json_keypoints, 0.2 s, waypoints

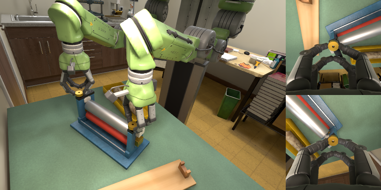R 675 -137 1019, -5 -5 -100, 76 -65 0, 21, tips 19 -18 146, 18 18 146, -18 5 141, -18 -5 141. L 668 134 1018, -7 3 -100, -41 -91 0, 21, tips 19 18 146, 18 -19 147, -18 -6 142, -18 6 142. Base. Camera 955 312 1336, -72 -43 -54, -57 81 11
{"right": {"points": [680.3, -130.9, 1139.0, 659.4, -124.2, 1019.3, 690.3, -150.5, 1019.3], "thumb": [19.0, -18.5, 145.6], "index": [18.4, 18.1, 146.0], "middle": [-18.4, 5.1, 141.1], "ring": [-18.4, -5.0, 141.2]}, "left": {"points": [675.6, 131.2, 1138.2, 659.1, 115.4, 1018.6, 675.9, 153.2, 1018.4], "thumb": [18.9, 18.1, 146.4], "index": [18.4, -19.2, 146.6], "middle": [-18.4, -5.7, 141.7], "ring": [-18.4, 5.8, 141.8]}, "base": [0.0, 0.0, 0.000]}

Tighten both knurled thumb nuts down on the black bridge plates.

{"right": {"points": [680.2, -130.7, 1139.6, 665.1, -129.0, 1019.9, 684.7, -145.3, 1019.9], "thumb": [19.0, -6.5, 140.6], "index": [18.4, -0.5, 138.5], "middle": [-18.4, -4.9, 136.1], "ring": [-18.4, 5.0, 136.2]}, "left": {"points": [675.3, 131.4, 1139.3, 662.2, 122.6, 1019.6, 672.6, 146.5, 1019.6], "thumb": [18.4, 9.7, 143.5], "index": [18.9, -6.2, 142.1], "middle": [-18.4, -1.6, 139.8], "ring": [-18.4, 1.8, 139.8]}, "base": [-0.4, 0.0, 0.000]}
